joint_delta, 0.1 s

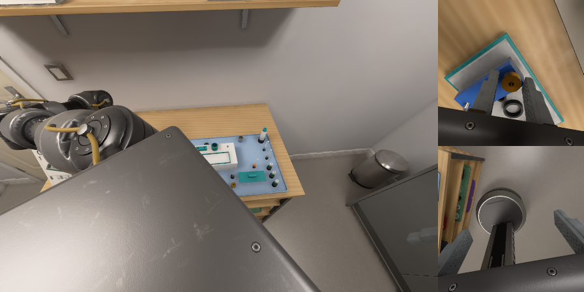R joints 125 33 -105 130 -74 25 -173, 408 -206 393, 0 0 -100, 0 -100 0, 110. L joints 111 126 -128 83 -68 -10 150, 46 725 65, 0 0 -100, -98 -19 0, 32. Torso joints 898. Base. Head 52 54. Camera 96 58 734, 37 46 -81, 78 -62 0

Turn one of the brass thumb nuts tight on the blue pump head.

L500499499500501500498486 B500500500 E499500
